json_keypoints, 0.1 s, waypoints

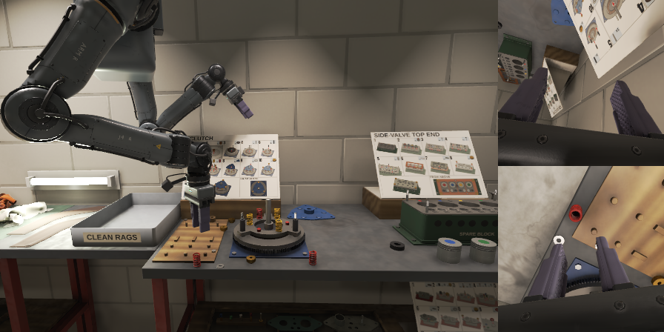R 174 -194 113, 0 0 -100, -27 96 0, 37. L 459 148 431, 59 -14 -79, 23 97 0, 76. Base. Camera 42 -947 419, 35 92 -18, 93 -36 -2
{"right": {"points": [174.0, -194.0, 233.2, 182.3, -221.1, 113.2, 166.7, -166.6, 113.2]}, "left": {"points": [388.3, 164.3, 526.7, 470.3, 194.2, 431.4, 448.2, 100.9, 431.4]}, "base": [0.0, 0.0, 0.000]}

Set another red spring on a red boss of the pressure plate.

{"right": {"points": [155.8, -203.6, 169.2, 163.4, -231.1, 49.2, 147.9, -176.5, 49.2]}, "left": {"points": [389.1, 164.2, 527.7, 471.2, 194.2, 432.5, 449.2, 100.9, 432.4]}}
